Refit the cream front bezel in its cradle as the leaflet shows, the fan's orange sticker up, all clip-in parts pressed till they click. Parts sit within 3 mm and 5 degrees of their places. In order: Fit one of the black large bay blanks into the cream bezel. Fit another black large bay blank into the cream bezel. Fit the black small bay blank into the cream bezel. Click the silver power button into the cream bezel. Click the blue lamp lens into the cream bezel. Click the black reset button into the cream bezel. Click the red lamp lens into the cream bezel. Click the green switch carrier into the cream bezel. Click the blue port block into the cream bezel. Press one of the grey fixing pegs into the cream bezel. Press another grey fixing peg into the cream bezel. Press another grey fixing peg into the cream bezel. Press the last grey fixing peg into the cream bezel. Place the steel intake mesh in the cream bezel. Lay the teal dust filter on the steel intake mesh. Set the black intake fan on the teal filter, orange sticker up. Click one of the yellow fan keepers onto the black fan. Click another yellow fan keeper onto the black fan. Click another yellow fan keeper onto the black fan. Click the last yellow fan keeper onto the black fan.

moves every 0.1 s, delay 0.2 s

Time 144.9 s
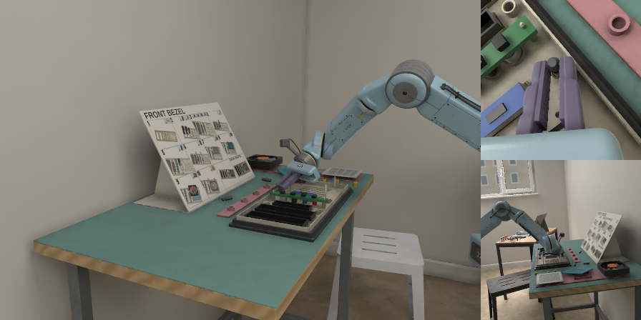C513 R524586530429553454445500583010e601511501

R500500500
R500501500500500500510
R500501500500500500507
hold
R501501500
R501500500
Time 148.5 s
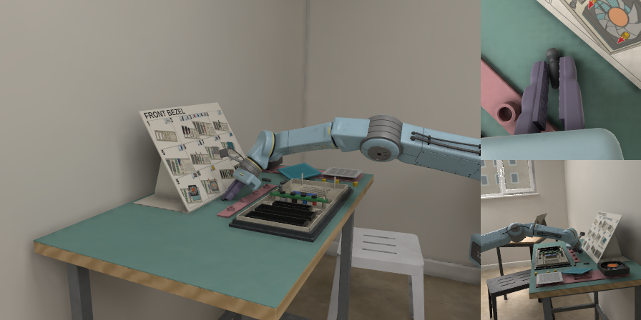C513 R484593528436571472459498591011e586546500

hold
R500499501
R500490501
R500480498500499500500
R505477484500494500500
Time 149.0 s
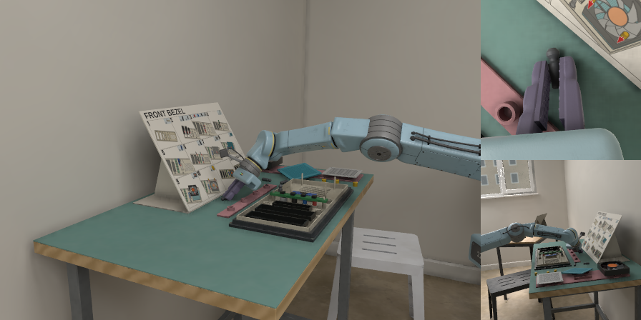C513 R484593528436571472459499591010e586546500

R511481469500489500500
R516486456500485500500e503472472
R519491450500482500500e504475471
R521495447500481499500e505477473
R522495447500480499500e506480476
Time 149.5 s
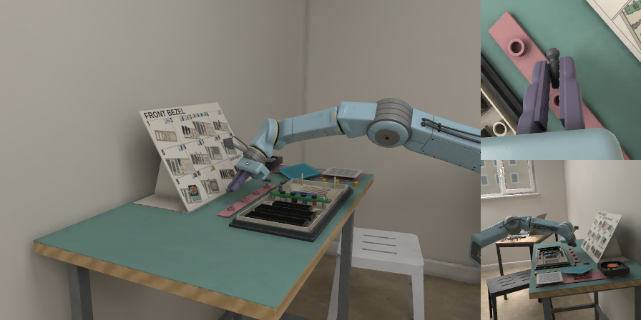C513 R489583514442571461443498582010e587535493

R521496446499480499500
R521498447499481499500
R521499446500480500500
R521500447500480500500
R522502447500480499500
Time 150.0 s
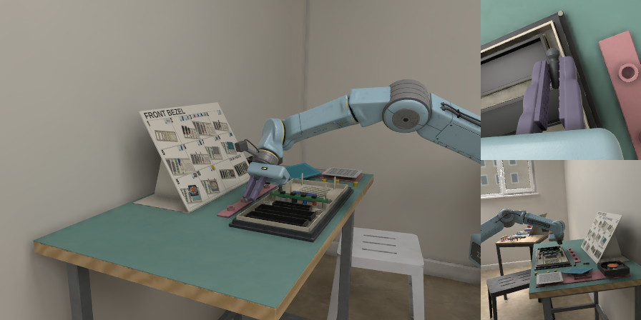C513 R501581485460571443417499556010e591524479

R522503447500480499500
R522504447500480500500e503497478
R522505448500480500500
R521506448500481499500
R521507450500481499500
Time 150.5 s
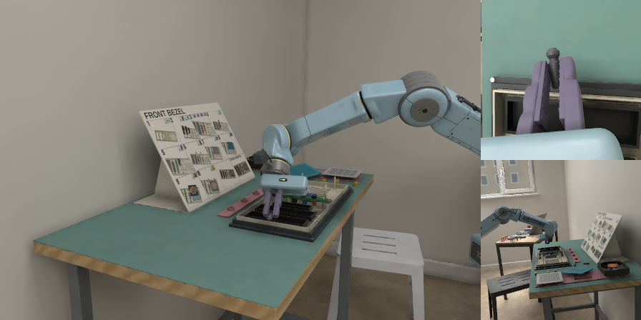C513 R512583456484572432403499523010e594519468

R517512459500484500500
R513517470500488500500
R507521483
R502520494500498500500
R500512500
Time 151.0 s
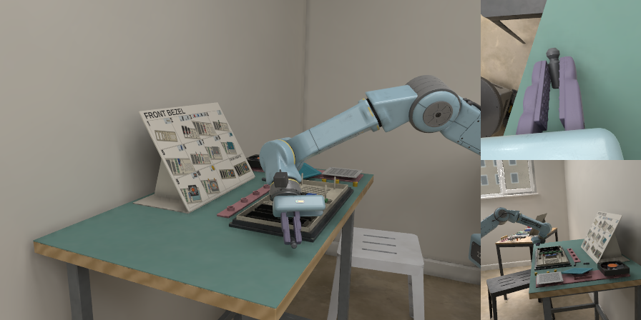C513 R521590434504572431400500494010e594522458

R500504501
hold
hold
R500500500500500500510
R500500500500500500507
hold
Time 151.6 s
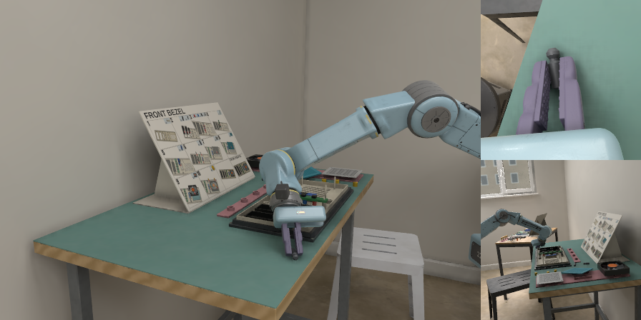C513 R522594434504572430400500493010e593524458

hold
R500498500
R499490500
R501482500502499499500
R510485503510494494500
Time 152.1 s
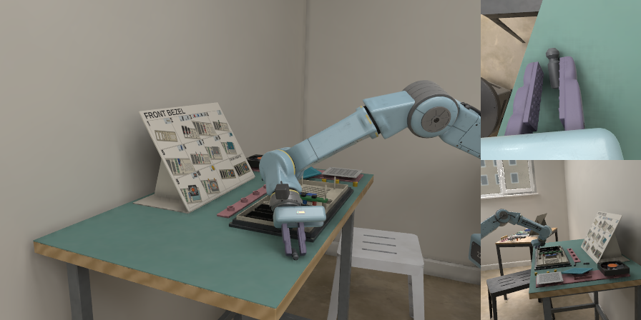C513 R522593434504572430400500493017e593523458

R521493505519490489503
R525498506524489486500
R526499506527490485503
R522500506529493486500
R517499504530496489500e503513471
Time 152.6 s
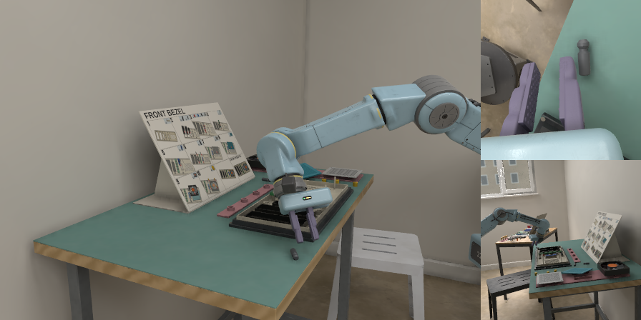C513 R529587436523584451403516483020e595521454

R509498503532498495500
R503498501533499500503
R495497499532499505500
R488497497531498510500
R481496495529496515500
